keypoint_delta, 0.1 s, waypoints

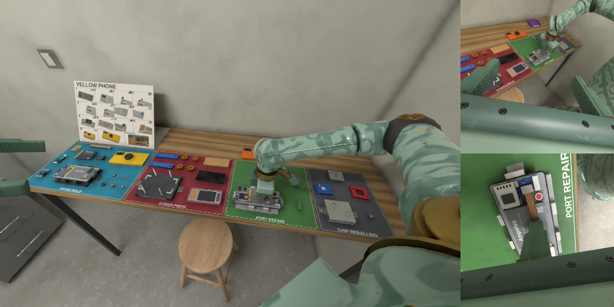R 110 522 352, 0 100 0, -16 0 -99, 0. L -322 196 193, 79 39 47, 54 -9 -84, 110. Base. Camera 568, 0 67 74, 100 0 0

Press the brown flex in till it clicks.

R500501501500501499500501499 L500501500500498500499498500 B500500500
